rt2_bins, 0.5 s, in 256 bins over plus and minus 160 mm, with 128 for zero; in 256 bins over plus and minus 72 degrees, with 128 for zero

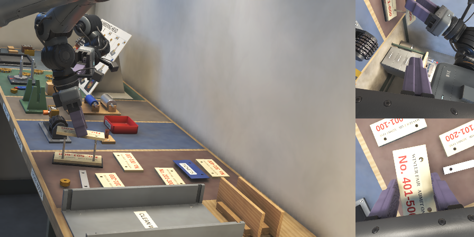R 393 -118 99, 36 -13 -92, -25 -97 4, 55. L 413 97 187, -54 -77 -34, -20 -28 94, 0. Base. Camera 0 -1491 577, 43 86 -28, 90 -40 15

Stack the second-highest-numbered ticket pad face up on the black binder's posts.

0 129 129 120 128 128 127 133 128 128 128 128 128 128 255 128 128 128
